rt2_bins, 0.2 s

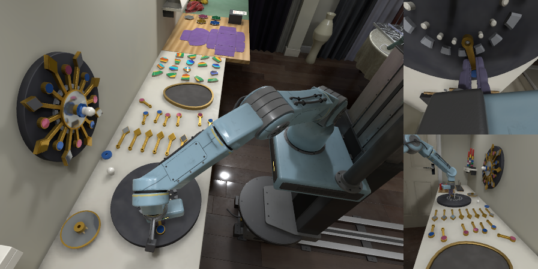R 565 416 833, 0 -1 -100, -93 -37 0, 9. Base. Camera 435 662 1514, 5 -68 -73, -99 -14 6

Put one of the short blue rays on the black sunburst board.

0 128 128 126 128 128 128 255 128 128 128
